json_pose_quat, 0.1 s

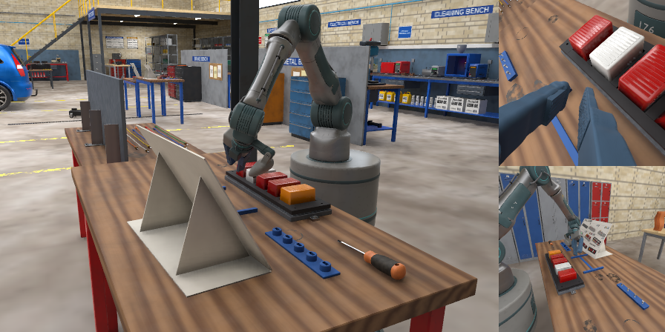R 464 70 965, -28 -66 -69, -48 72 -49, 18. Base. Camera 1096 1183 1301, -50 -83 -25, -86 51 1
{"arm": {"position": [0.464, 0.070, 0.965], "rotation": [0.224, 0.189, -0.901, 0.320], "gripper": 0.018}, "base": [0.000, 0.000, 0.000]}

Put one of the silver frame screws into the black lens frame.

{"arm": {"position": [0.489, 0.004, 0.965], "rotation": [0.295, 0.252, -0.866, 0.315]}}
